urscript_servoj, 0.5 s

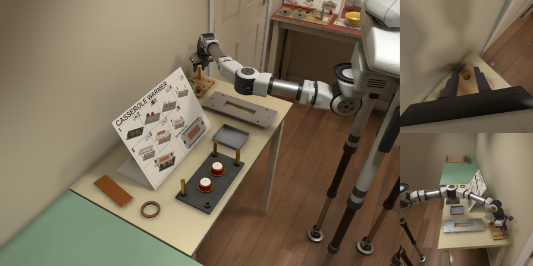R joints -3 91 90 60 93 64 -7, 888 -379 74, 28 -34 -90, -78 -63 0, 36. Torso joints 643. Base. Camera 479 1130 1011, 20 -72 -66, -97 -25 -1
servoj([-0.0467, 1.5876, 1.5657, 1.0477, 1.6182, 1.1256, -0.1258])
rq_move(171)
set_torso([0.643])
set_base([0.000, 0.000, 0.0000])

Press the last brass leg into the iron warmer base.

servoj([-0.0467, 1.5682, 1.5775, 1.0474, 1.6297, 1.1051, -0.1265])
set_base([0.000, 0.000, 0.0001])
